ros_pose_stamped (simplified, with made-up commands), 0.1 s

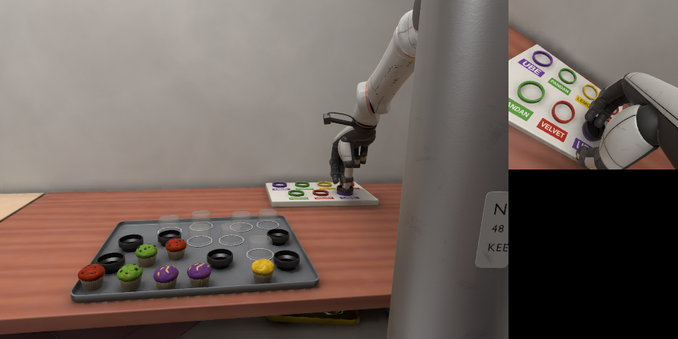R 820 4 873, 3 0 -100, 100 7 3, 46, tips 21 33 177, 34 100 178, 9 101 178, -14 57 94, -30 56 85. Base. Camera -215 249 1143, 97 2 -22, 3 -100 0
pose: {position: {x: 0.8196, y: 0.0036, z: 0.8728}, orientation: {x: 0.682, y: 0.732, z: 0.012, w: 0.011}}
gripper: {position: 0.0463}
thumb: {thumb_x: 0.0214, thumb_y: 0.0329, thumb_z: 0.1770}
index: {index_x: 0.0335, index_y: 0.1004, index_z: 0.1779}
middle: {middle_x: 0.0090, middle_y: 0.1006, middle_z: 0.1780}
ring: {ring_x: -0.0138, ring_y: 0.0572, ring_z: 0.0937}
little: {little_x: -0.0304, little_y: 0.0556, little_z: 0.0846}
base: {forward: 0.0000, left: 0.0000, turn_left: 0.000}

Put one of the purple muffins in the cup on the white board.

pose: {position: {x: 0.7774, y: 0.0344, z: 0.8749}, orientation: {x: 0.679, y: 0.734, z: 0.010, w: 0.009}}
gripper: {position: 0.0401}
thumb: {thumb_x: 0.0214, thumb_y: 0.0360, thumb_z: 0.1759}
index: {index_x: 0.0335, index_y: 0.0989, index_z: 0.1779}
middle: {middle_x: 0.0090, middle_y: 0.0994, middle_z: 0.1776}
ring: {ring_x: -0.0138, ring_y: 0.0572, ring_z: 0.0912}
little: {little_x: -0.0297, little_y: 0.0556, little_z: 0.0825}
base: {forward: 0.0000, left: 0.0001, turn_left: 0.000}
